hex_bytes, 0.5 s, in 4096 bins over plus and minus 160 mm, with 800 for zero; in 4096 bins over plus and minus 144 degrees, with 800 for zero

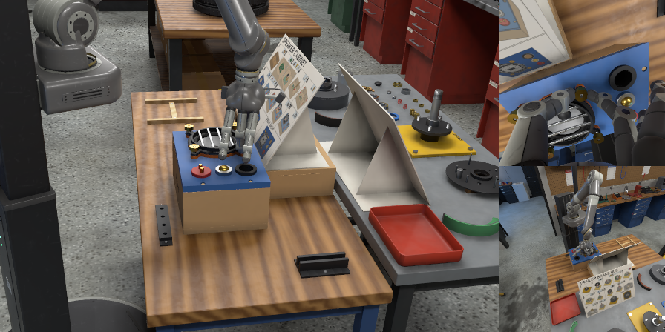R 16 715 1474, -2 100 -9, -18 -9 -98, 17, tips 0 -23 175, 30 119 161, 0 18 178, -30 119 162. Base. Camera 1694, 2 47 88, 100 -5 0

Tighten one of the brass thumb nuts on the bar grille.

7F87FE8028017E4920FD380081B7F48007668668007D57DC800767866800800800
